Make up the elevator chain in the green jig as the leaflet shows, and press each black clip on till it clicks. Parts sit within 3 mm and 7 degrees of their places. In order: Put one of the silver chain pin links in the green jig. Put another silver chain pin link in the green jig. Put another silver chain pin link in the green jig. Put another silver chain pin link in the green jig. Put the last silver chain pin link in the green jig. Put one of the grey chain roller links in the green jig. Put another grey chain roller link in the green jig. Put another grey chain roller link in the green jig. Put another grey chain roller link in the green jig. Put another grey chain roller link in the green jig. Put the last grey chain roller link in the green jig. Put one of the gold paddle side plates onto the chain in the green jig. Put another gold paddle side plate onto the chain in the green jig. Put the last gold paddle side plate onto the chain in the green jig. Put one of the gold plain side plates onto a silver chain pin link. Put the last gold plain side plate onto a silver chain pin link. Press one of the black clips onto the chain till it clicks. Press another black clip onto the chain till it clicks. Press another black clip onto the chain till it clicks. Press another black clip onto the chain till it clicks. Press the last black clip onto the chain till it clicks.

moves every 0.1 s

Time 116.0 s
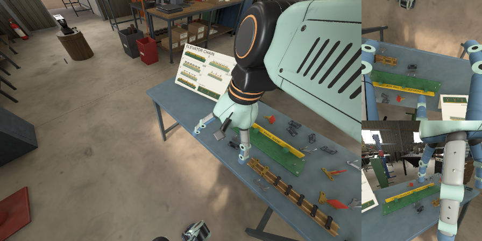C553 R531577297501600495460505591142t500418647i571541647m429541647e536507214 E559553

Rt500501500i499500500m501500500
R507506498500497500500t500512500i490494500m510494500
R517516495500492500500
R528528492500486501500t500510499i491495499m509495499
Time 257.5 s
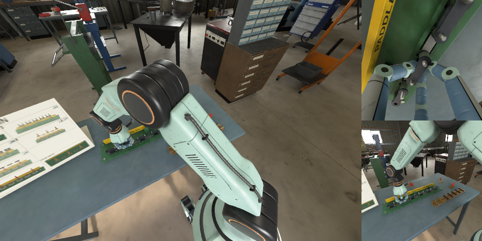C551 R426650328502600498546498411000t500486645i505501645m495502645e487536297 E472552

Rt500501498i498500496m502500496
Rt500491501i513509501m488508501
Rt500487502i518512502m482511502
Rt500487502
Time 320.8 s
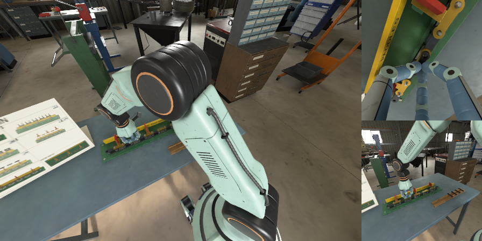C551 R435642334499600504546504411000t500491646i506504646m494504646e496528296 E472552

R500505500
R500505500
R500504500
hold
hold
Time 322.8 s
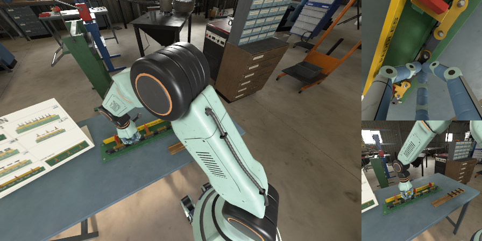C551 R435644334498600505546505412001t500490645i507505646m493505645e495528296 E472552

Rt500491501i509504501m491504501
Rt500491502
Rt500492502
Rt500497501
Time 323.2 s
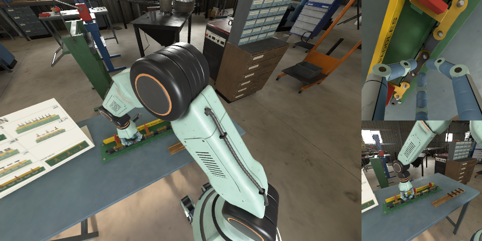C551 R435644333499600504546505412020t500481647i515509646m485509646e495528296 E472552

Rt500501500
hold
hold
R500491500
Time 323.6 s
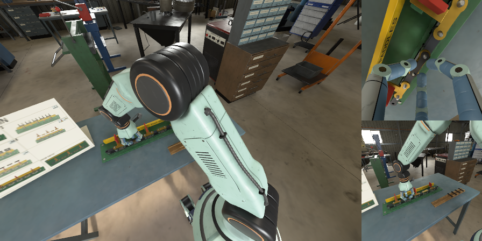C551 R435644333499600504546505411020t500482647i516509647m484509647e495528296 E472552

R501483500500501500500
R508480501500504500500
R517483502500508500500
R532488503499514500500
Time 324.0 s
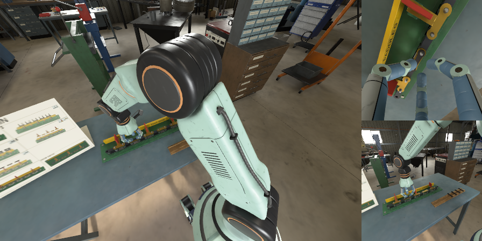C551 R437638334499600505542505410020t500482646i516509647m484509647e500524294 E472552

R545494504499520500500
R553498506499525501500
R556501506499528501500
R558503506499530500500
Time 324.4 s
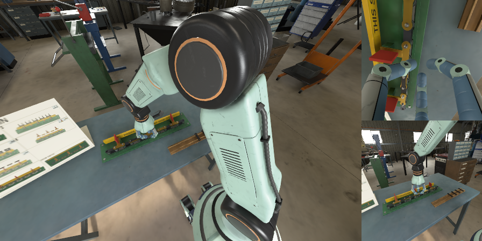C551 R461636336498600504505504400020t500482646i516509647m484509647e513516292 E472552

R557503506498531500500
R557503506498533500500
R558504506499533499500
R558504506499532499500
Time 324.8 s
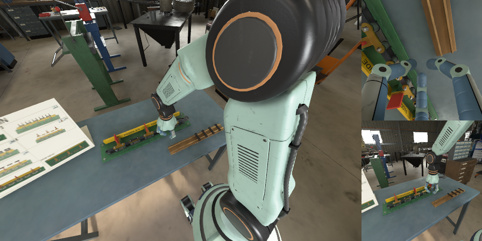C551 R486637339499600502457501410020t500482646i516509647m484509647e524512289 E472552

R557503506499531499500
R558504506499530499500
R556505506499527499500
R550508506499523499500
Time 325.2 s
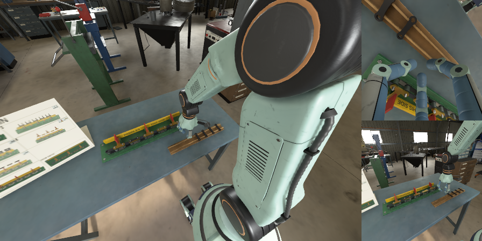C551 R511639341499600500422500438020t500482646i516509647m484509647e532510288 E472552

R540511504500517499500
R525511503500511499500
R512509502500506499500
R504505501
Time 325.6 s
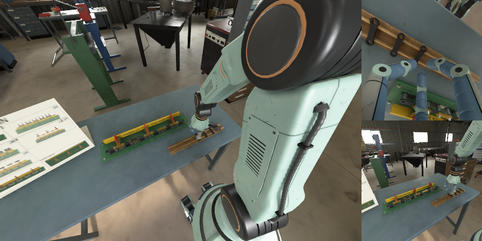C551 R523643342500600500411500454020t500482646i516509647m484509647e534511291 E472552

R501502500
hold
hold
R499505501
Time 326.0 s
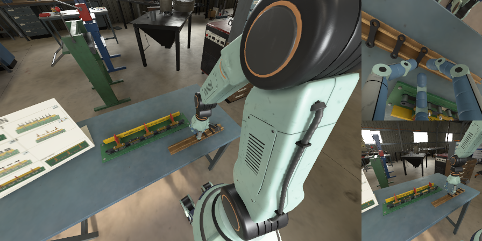C551 R524644342500600500411500454020t500482646i516509647m484509647e534511291 E472552

R498510502
R498514502
R499516501
R500513500
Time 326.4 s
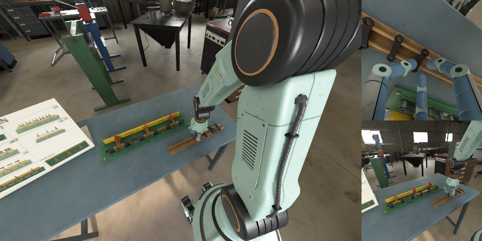C551 R523648343500600500411500454020t500482646i516509647m484509647e532513297 E472552

R500509500
R500504500
hold
hold
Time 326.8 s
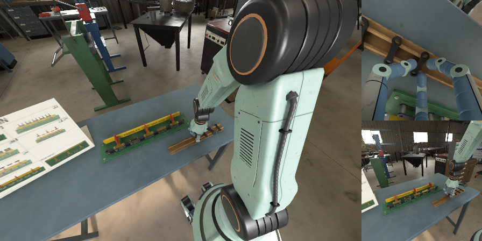C551 R523652343500600500411500454020t500482646i516509647m484509647e532514299 E472552

Rt500505500i496498500m504498500
hold
Rt500505500i496498500m504498500
Rt500505500i495497500m504497500
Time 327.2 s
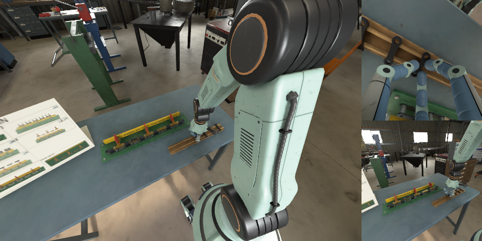C551 R523651343500600500411500454012t500486647i512507647m488507647e532514299 E472552

Rt500499500m504497500
Rt500499500i495497500m505497500
Ri494496499m505497499
Ri494496499m506497499
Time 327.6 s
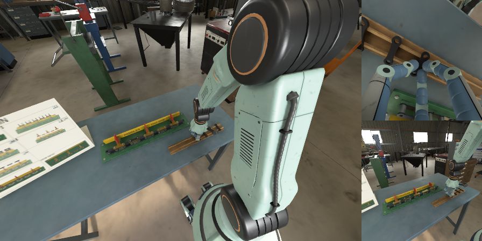C551 R523651343500600500411500454006t500485647i507505647m492505647e532514298 E472552

Rt500503499i497498498m503498498
Rt500507497i494496495m507496496
R501498500i493495495m507496495
R501493500t500507497m507495496
R500485500t500505498i492496496m507496496
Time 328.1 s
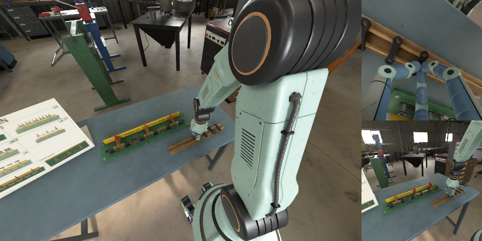C551 R523650343500600500411500454001t500489646i506503646m494503646e532513297 E472552

R499477500t500506497i491495495m508495495
R500476500m509495494
R500480500
R500487500
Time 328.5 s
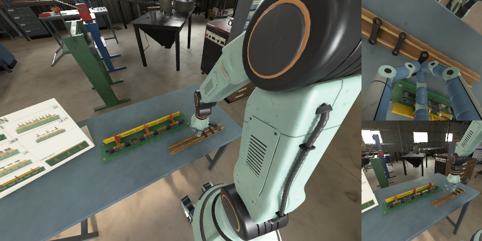C551 R523641343500600500411500454000t500489646i506503646m494503646e534510289 E472552

Rm509495495
hold
hold
R487498501500506500500
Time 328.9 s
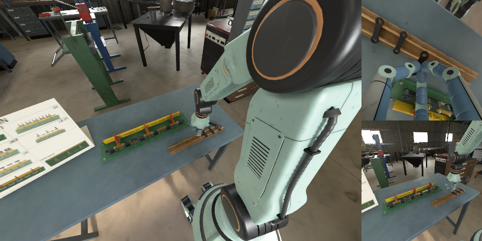C551 R523639343500600500411500454000t500489646i506503646m494503646e535509288 E472552

R472495501501514501500
R459494500501522501500
R450493500502529502500
R447492501502534503500
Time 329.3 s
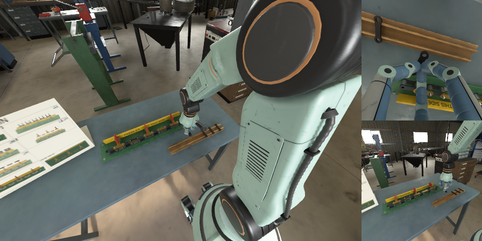C551 R507637343500600503401500484000t500489646i506503646m494503646e531510288 E472552

R449492501502535504500
R450492501502536504500
R451492501501536504500
R451493501501536505500
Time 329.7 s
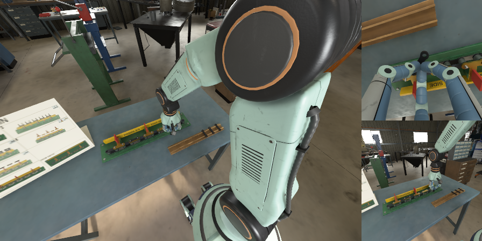C551 R484633344498600507407496537000t500489646i506503646m494503646e525512289 E472552

R450493501501535506500
R449494501501534506500
R447496501501533505500
R456502501501526504500
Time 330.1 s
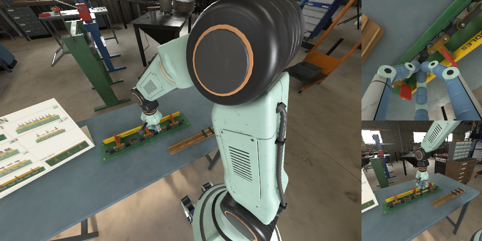C551 R462631344496599511438489578000t500489646i506503646m494503646e516515292 E472552

R468509500500518504500
R483515500500510503500
R495518501500504502500
R500516500500501501500
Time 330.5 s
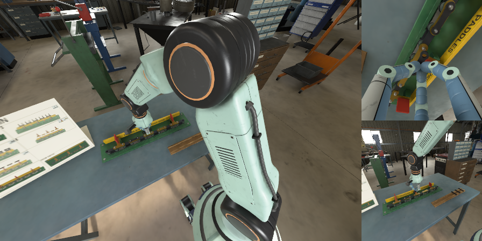C551 R453636345494599512454487588000t500489646i506503646m494503646e509519295 E472552

R500513500
R500507500
hold
hold
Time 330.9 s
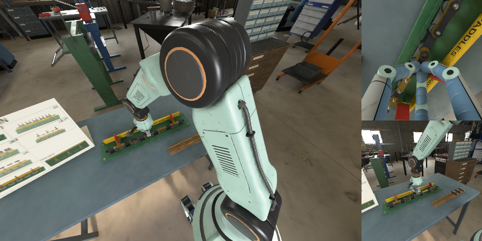C551 R452640345494599512454487588000t500489646i506503646m494503646e508521296 E472552

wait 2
R500501501
R499503502501500499500
R498504502
R499504501
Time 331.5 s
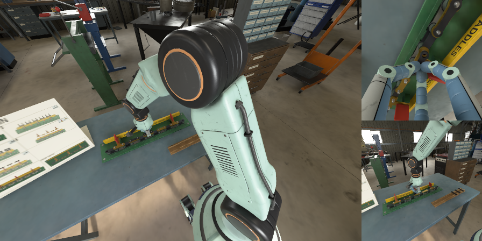C551 R452641345495599513454486588000t500489646i506503646m494503646e507521296 E472552

R500505500
R500505500
R500505500
R500505500
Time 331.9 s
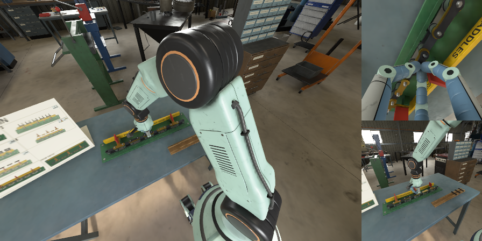C551 R452643345495599513454486588000t500489645i506504646m494504646e506522297 E472552

R500505500
R500500500
hold
hold
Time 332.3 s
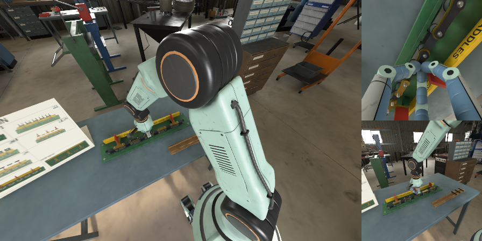C551 R452643345495599513454486588000t500490645i506504646m494504646e506522297 E472552

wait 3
R500502500
R500504500
R500506500
R500507500
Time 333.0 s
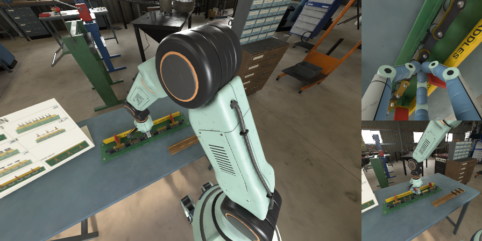C551 R452644345494599513454486588000t500490645i506504646m494504646e505523298 E472552

R500509501i491494494
R500510501
R500511501
R499512501
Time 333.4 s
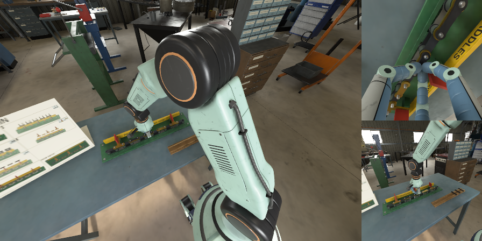C551 R452644346494599513454486588000t500491644i506505646m495505646e505523298 E472552

R499512501
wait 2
R499505501
R499499501
R500498501t500501500i495495496m504496496
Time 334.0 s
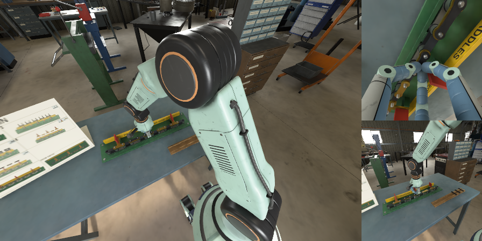C551 R452644345495599512454487588000t500490645i506504646m494504646e506523297 E472552

Rt500496501i503501499m496501499
R500499500t500492502i509504500m491504500
Rt500492502i509505501m491505501
Rt500495501
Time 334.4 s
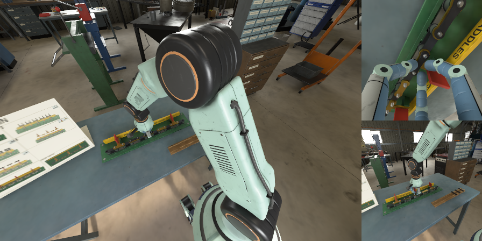C551 R452643345495599513454486588016t500483647i514508646m486508646e506522297 E472552

hold
hold
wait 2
R500491500
R500480500
